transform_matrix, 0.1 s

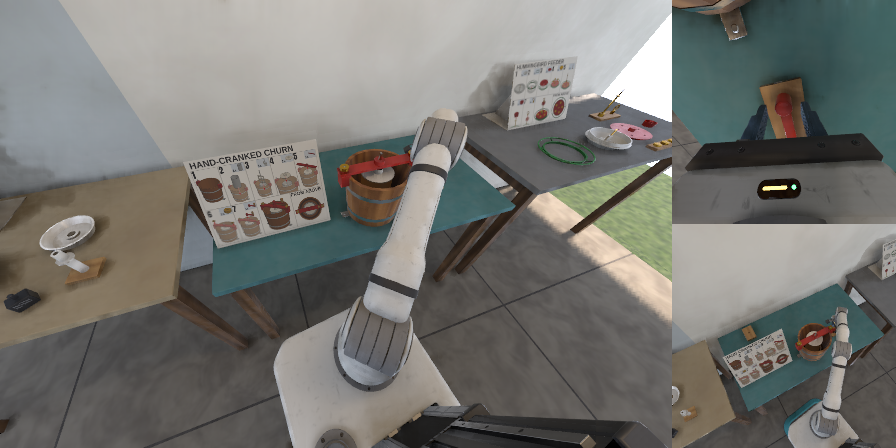R 521 -525 798, 0 1 -100, 96 -26 -1, 47. Base. Camera -7 117 1413, 57 -27 -77, -43 -90 0
matrix: 0.263 0.965 -0.003 0.521 0.965 -0.263 0.008 -0.525 0.007 -0.005 -1.000 0.798; gripper: 0.047
base: 0.000 0.000 0.000

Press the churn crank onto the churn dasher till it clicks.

matrix: 0.263 0.965 -0.002 0.521 0.965 -0.263 0.007 -0.525 0.006 -0.004 -1.000 0.778
